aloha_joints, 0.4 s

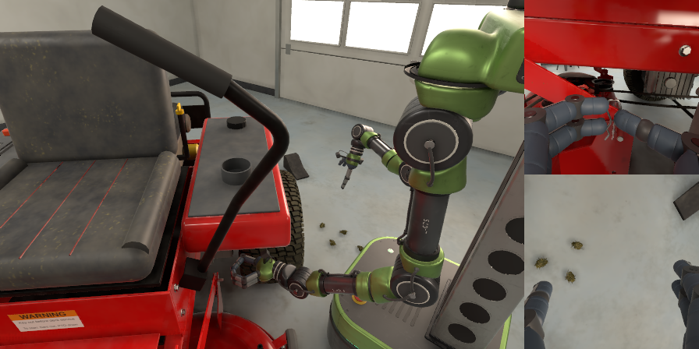R joints 30 9 88 23 -112 27, 510 -407 327, 37 -10 -93, 51 -81 29, 126, tips 0 -75 146, 12 74 147, -12 74 147. L joints 11 -15 76 -8 29 95, 501 378 344, 68 73 1, 73 -68 -3, 5, tips 0 11 129, 12 -11 131, -12 -11 131. Torso joints 172. Camera -13 798 1145, 55 -63 -54, -76 -65 -1
[0.191, -0.262, 1.327, -0.141, 0.503, 1.663, 0.04, 0.000, 0.011, 0.129, 0.012, -0.011, 0.131, -0.012, -0.011, 0.131, 0.523, 0.163, 1.531, 0.404, -1.949, 0.466, 1.00, 0.000, -0.075, 0.146, 0.012, 0.074, 0.147, -0.012, 0.074, 0.147, 0.172]

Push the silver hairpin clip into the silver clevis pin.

[0.239, -0.170, 1.224, -0.328, 0.462, 1.681, 0.00, 0.000, -0.012, 0.110, 0.012, 0.009, 0.118, -0.012, 0.009, 0.118, 0.523, 0.163, 1.532, 0.404, -1.950, 0.466, 1.00, 0.000, -0.075, 0.146, 0.012, 0.074, 0.147, -0.012, 0.074, 0.147, 0.172]
